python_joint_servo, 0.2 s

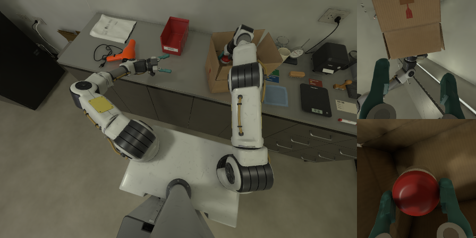R joints -21 62 -28 52 36 53 157, 673 -78 1028, 32 12 -94, 28 -96 -2, 60. L joints 73 89 65 86 17 54 -142, 541 230 1025, 43 -90 -7, 83 37 41, 72. Torso joints 731. Camera 0 18 1609, 37 10 -92, 27 -96 0
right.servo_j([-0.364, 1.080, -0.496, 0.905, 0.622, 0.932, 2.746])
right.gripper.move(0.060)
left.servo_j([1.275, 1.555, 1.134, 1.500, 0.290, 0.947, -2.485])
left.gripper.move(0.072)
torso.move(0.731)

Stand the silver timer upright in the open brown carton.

right.servo_j([-0.367, 1.124, -0.499, 0.883, 0.615, 0.924, 2.759])
right.gripper.move(0.051)
left.servo_j([1.274, 1.555, 1.134, 1.499, 0.290, 0.947, -2.485])
